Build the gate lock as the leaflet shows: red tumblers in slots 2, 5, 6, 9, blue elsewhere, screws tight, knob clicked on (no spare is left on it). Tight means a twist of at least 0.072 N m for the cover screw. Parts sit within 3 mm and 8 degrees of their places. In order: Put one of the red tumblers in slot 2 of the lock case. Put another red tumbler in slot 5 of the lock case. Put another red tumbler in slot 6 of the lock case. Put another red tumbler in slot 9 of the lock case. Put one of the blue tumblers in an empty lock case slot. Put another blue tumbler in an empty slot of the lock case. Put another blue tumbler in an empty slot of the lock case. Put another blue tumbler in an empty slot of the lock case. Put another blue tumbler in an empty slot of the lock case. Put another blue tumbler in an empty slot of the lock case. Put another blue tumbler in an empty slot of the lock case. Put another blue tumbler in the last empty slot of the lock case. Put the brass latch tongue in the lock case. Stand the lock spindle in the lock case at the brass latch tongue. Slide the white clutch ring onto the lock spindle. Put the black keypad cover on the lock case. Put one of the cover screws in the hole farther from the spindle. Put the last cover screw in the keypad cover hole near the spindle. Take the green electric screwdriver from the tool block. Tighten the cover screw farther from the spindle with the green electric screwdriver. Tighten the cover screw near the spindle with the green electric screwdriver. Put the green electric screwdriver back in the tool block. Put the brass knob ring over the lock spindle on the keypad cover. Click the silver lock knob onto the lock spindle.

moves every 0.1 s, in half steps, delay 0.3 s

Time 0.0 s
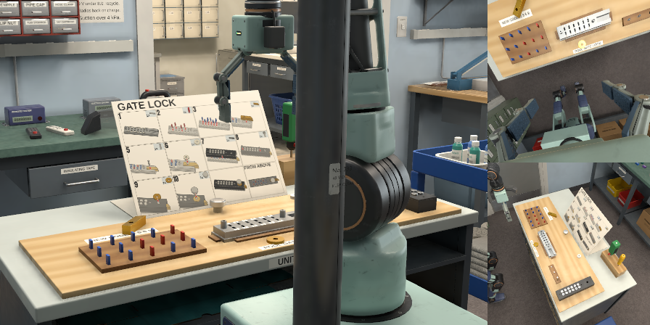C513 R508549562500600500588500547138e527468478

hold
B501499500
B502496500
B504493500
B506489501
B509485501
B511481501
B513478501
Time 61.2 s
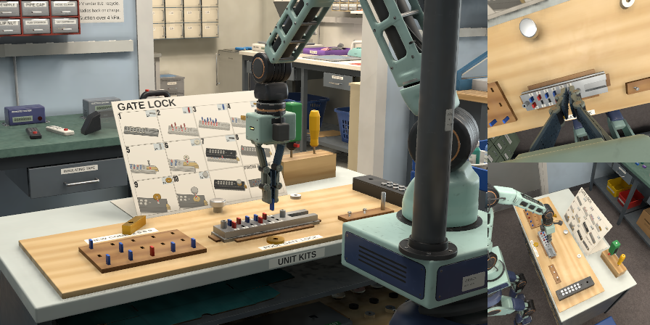C513 R514603626500600500587500550004e552476571

hold
R500500500
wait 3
R500502500
R500506500
R500510500
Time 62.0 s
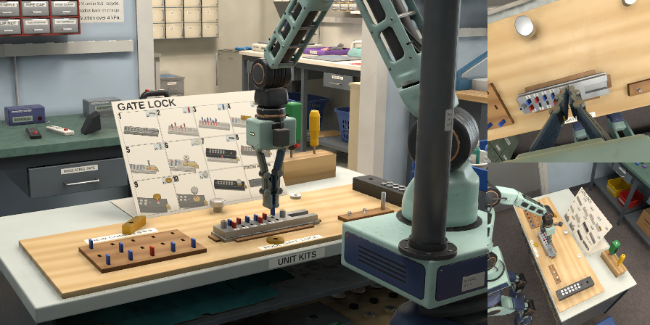C513 R514606626500600500587500550004e550477572

R500512500
R500512500
R500512500
R500510500
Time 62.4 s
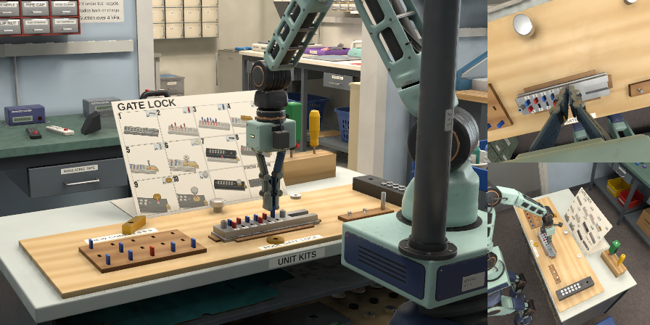C513 R514607626500600500586500550004e549478573

R500510500
R500508500
hold
hold
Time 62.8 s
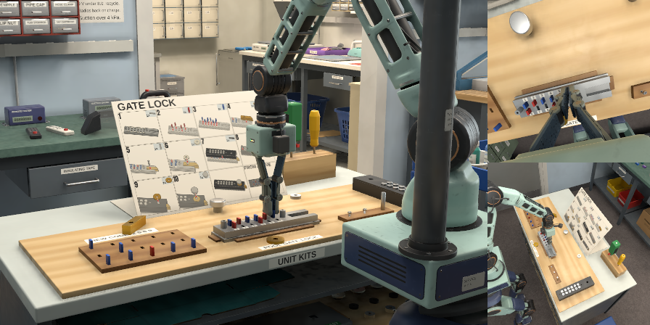C513 R514609627500600500586500550004e548479574

R500500500500498500510
R500500500500498500503
hold
hold
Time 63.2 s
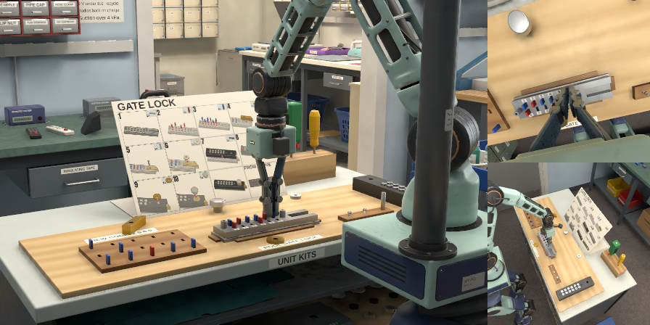C513 R514610627500600500586500550004e548479574

hold
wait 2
R500482500
R496466499500500500516
R479464486
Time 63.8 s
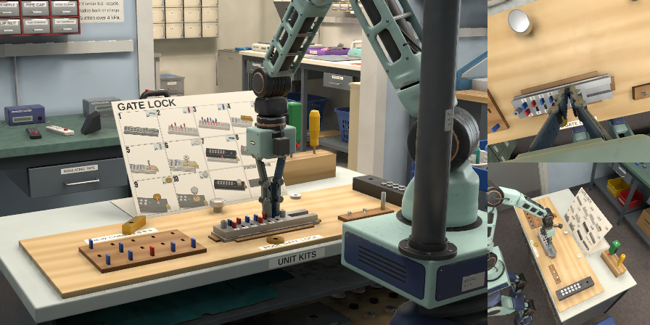C513 R514610627500600500586500551008e548479574

R457472473
R432486458500500500500
R416496450
R411502445
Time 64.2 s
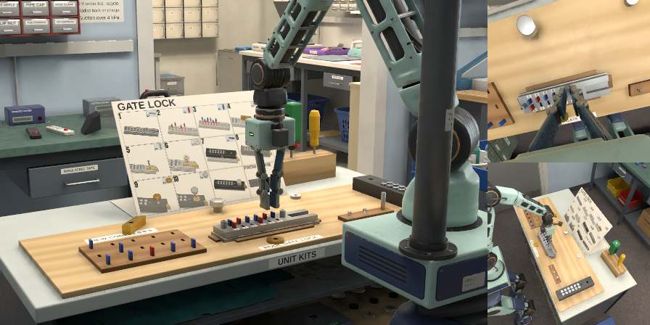C513 R513605626500600500586500551018e550477571

R409500442e457518473
R409500442
R407500442
R407502444
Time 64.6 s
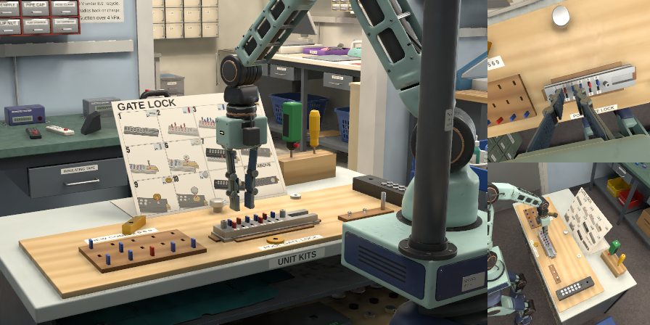C513 R496603615500600500586500551024e545479567

R409502444
R409500444
R407500444
R407502444
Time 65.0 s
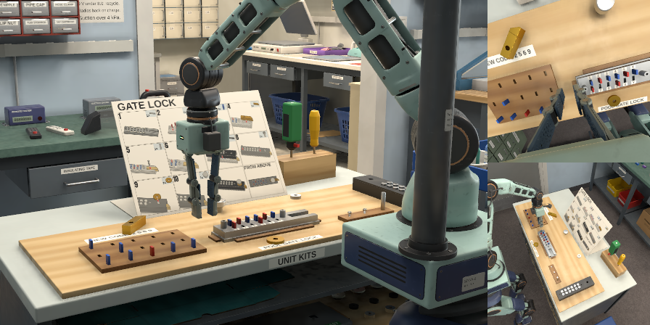C513 R476603603500600500586499551024e535484562

R409502444
R416504448
R423508454
R447526466
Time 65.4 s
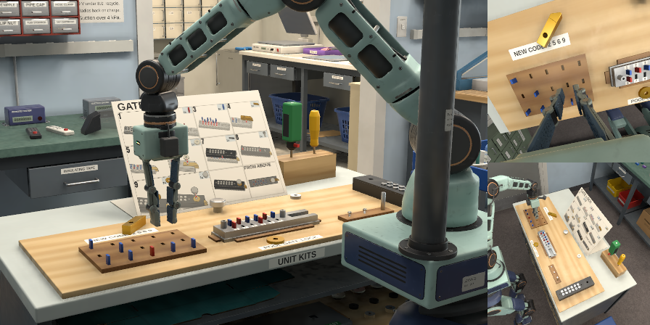C513 R455603590501600500586499551024e525491557

R471542483
R489540495
R496528499
R502514500
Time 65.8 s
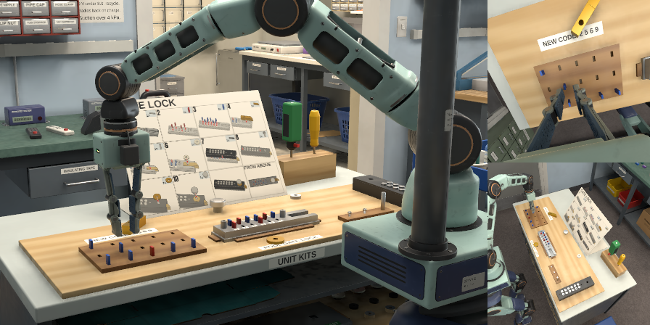C513 R440605580501600500586499551024e516501554

R502504500
hold
hold
R500500500500500500476
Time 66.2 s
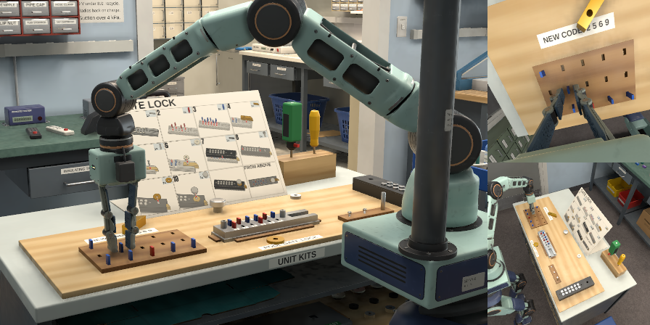C513 R438612579500600500586500551024e513504554

hold
hold
hold
hold
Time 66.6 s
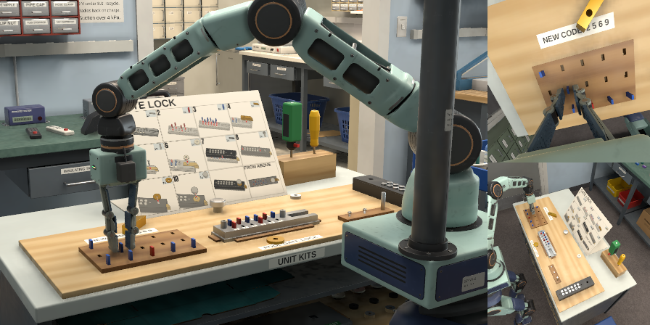C513 R438612580500600500586500551017e513504554

hold
hold
hold
R498482500
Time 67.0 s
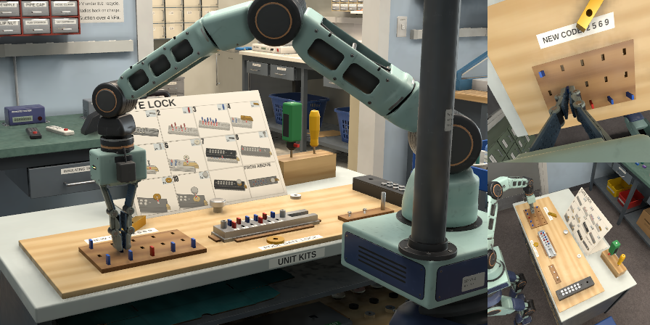C513 R438612580500600500586500551004e513504554

R500464500
R511448505
R526446513
R553460526e539456500
R579480538e549450504
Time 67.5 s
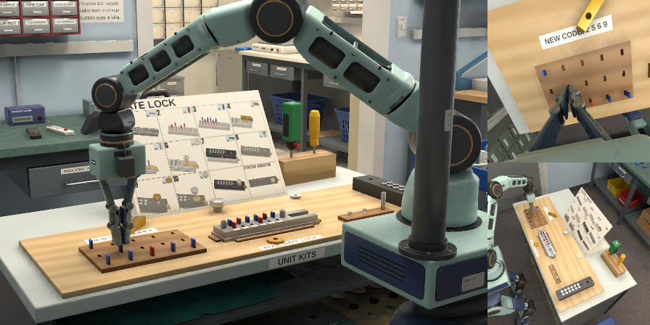C513 R438608579500600500586500551004e514502554

R592492544e553450511
R594496546e552454513
R594500544
R594500544
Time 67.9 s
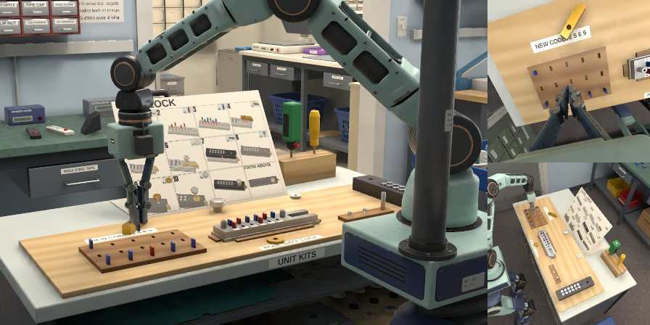C513 R449600585499600500586501551004e523493555

R594500544
R594500544
R592500544
R592500546
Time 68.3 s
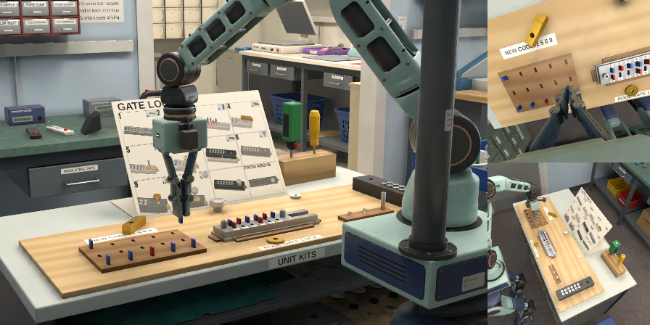C513 R469600595499600500586501551004e535483558

R581506539
R564516531
R537522517
R515524508
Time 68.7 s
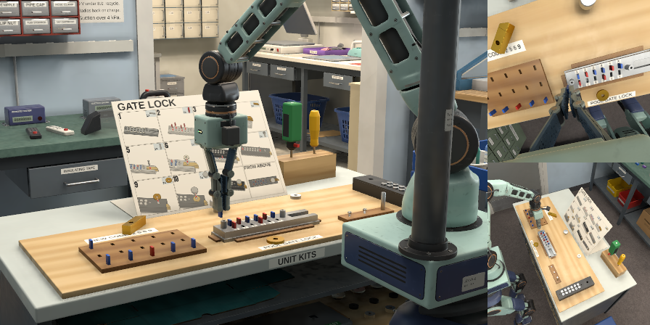C513 R490600604499600500586501551004e546477562

R503520503
R500512500
hold
hold
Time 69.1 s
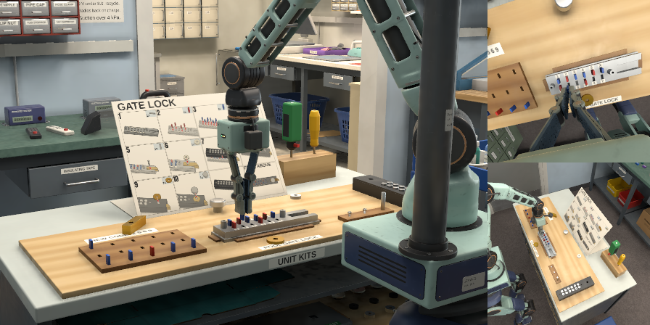C513 R499604609500600500586500551004e548477564

R500500500
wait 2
R500502500
R500504500
R500506500
R500508500
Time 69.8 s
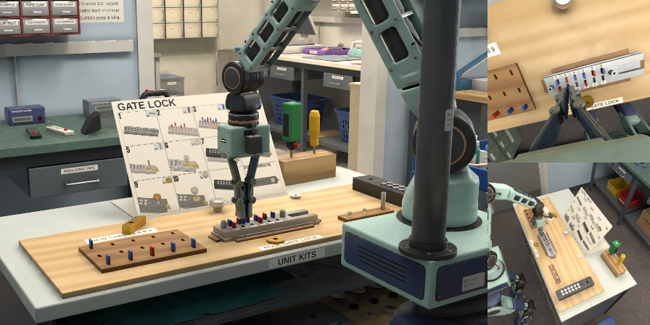C513 R499606609500600500586500551004e547477564

R500510500
R500512500
R500512500
R500510500
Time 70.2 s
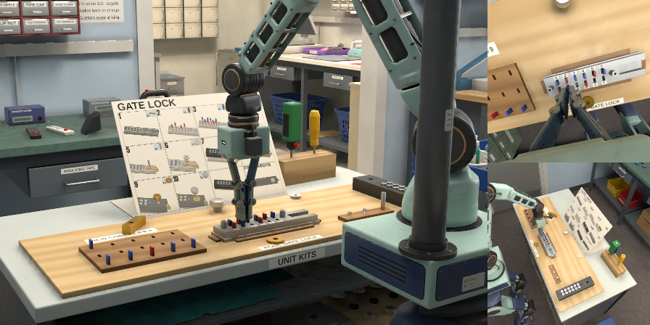C513 R499607609500600500586500551004e546478565

R500510500
R500508500
hold
hold
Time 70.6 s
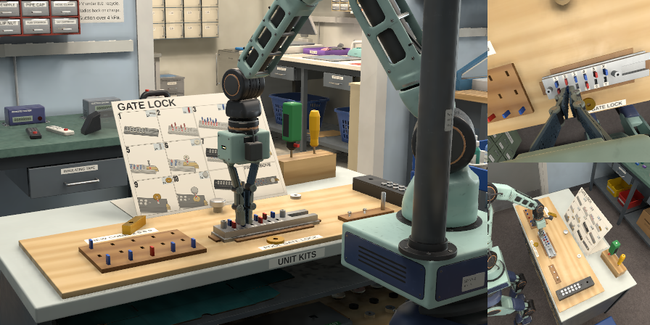C513 R499609609500600500586500551004e545478566

R500500500500500500510
R500500500500500500503
hold
hold
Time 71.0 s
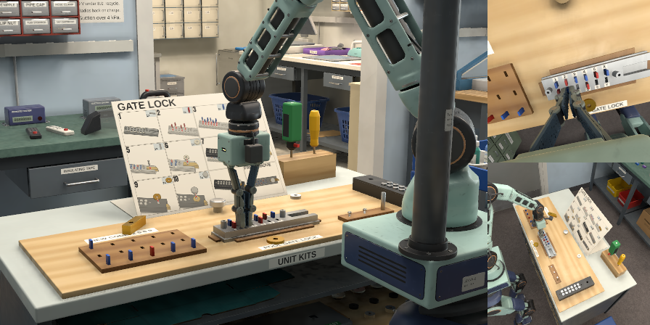C513 R499610609500600500586500551004e544479566

hold
hold
R500484500
R497466497500500500516
R479464484
